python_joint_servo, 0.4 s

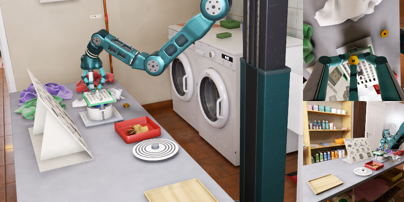R joints 31 41 80 -9 -82 -169, 556 -302 945, 0 -1 -100, -72 69 0, 24, tips 0 -21 151, 18 10 151, -17 10 151. Torso joints 668. Base. Camera 625 1483 1514, -17 -92 -35, -98 21 -7
arm.servo_j([0.534, 0.724, 1.390, -0.153, -1.427, -2.949])
arm.gripper.move(0.024)
arm.move_thumb(0.000, -0.021, 0.151)
arm.move_index(0.018, 0.010, 0.151)
arm.move_middle(-0.017, 0.010, 0.151)
torso.move(0.668)
base.move(0.000, 0.000, 0.000)

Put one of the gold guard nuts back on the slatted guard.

arm.servo_j([0.459, 0.821, 1.192, -0.585, -1.604, -2.257])
arm.gripper.move(0.009)
arm.move_thumb(0.000, -0.012, 0.148)
arm.move_index(0.006, 0.004, 0.146)
arm.move_middle(-0.005, 0.003, 0.146)
